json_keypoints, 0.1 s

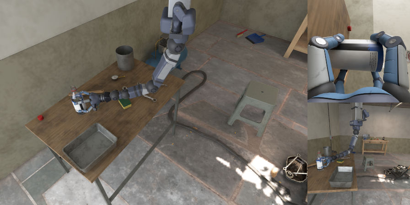R 215 -622 881, 33 -94 -9, -66 -30 69, 89, tips 0 -56 146, 52 -5 146, -3 49 146, -52 5 146. Base. Camera 1064 21 1892, -67 -10 -73, -14 99 0
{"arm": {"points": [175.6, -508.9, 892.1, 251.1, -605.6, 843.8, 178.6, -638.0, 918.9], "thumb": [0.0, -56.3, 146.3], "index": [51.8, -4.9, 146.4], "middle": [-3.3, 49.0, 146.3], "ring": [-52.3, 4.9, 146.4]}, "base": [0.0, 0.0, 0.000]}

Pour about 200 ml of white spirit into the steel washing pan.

{"arm": {"points": [175.6, -509.3, 888.7, 246.3, -608.3, 845.6, 183.5, -636.2, 910.7], "thumb": [0.0, -39.5, 144.4], "index": [32.6, 0.0, 143.5], "middle": [0.4, 26.8, 141.7], "ring": [-26.7, 0.1, 141.5]}, "base": [0.0, 0.1, 0.000]}
